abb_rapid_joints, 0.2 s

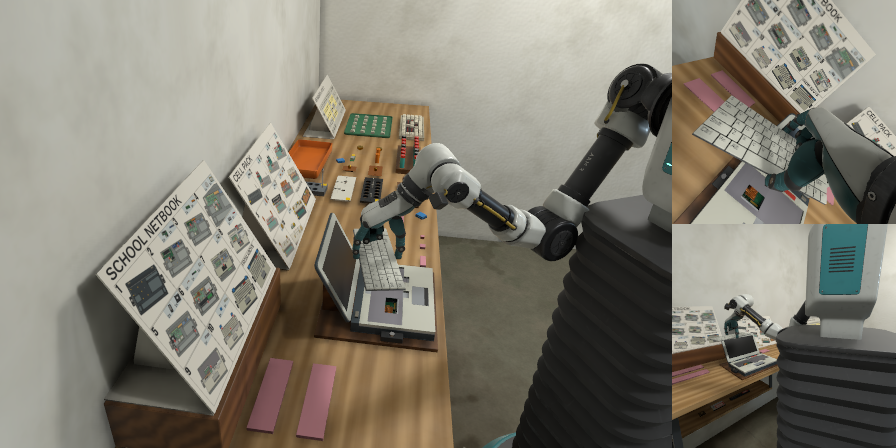R joints 25 -3 101 -12 -89 12, 540 -245 220, 2 0 -100, 96 -27 2, 50, tips 15 2 125, 15 90 126, 6 45 62, -10 42 56, -22 42 51. Torso joints 450. Base. Camera 942 573 810, -30 -81 -50, -94 33 3
MoveAbsJ [24.5,-2.5,101.5,-11.6,-88.8,12.2], vmax, fine, tool0;
g_MoveTo 50.4;
Set_thumb [14.8,2.2,124.6];
Set_index [15.4,90.0,125.6];
Set_middle [6.5,45.3,62.4];
Set_ring [-10.1,42.5,56.0];
Set_little [-22.0,41.8,50.6];
Set_torso [449.5];
Set_base [0.0,0.0,0.0];

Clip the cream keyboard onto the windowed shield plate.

g_MoveTo 35.2;
Set_thumb [15.7,17.0,124.8];
Set_index [16.1,76.7,126.3];
Set_middle [6.5,44.5,63.0];
Set_ring [-10.6,41.9,56.6];
Set_little [-21.6,41.8,50.4];
Set_base [-8.1,8.7,-5.2];
